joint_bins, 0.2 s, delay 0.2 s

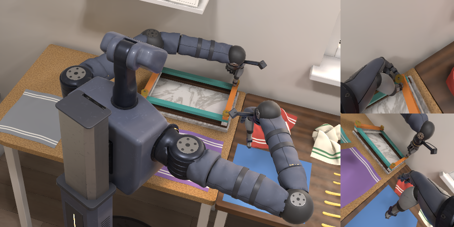R joints 92 83 -78 133 -87 63 -170, 405 -245 932, 0 0 -100, 74 67 0, 96, tips 15 -12 123, 21 106 124, 4 106 125, -13 107 122, -28 104 102. L joints 94 -2 -98 57 61 -81 85, 682 -28 870, 0 0 -100, -92 -39 0, 12, tips 14 -28 124, 16 -65 125, 7 -45 70, -10 -41 62, -22 -41 56. Torso joints 565. Base. Camera -755 -732 2144, 59 42 -69, 63 -77 8

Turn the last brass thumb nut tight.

128 128 128 128 128 128 128 255 128 128 128 128 128 128 128 128 128 128 128 128 128 128 128 128 128 128 128 128 128 128 0 127 127 128 130 129 127 128 128 128 128 128 128 128 128 128 128 128 128 128
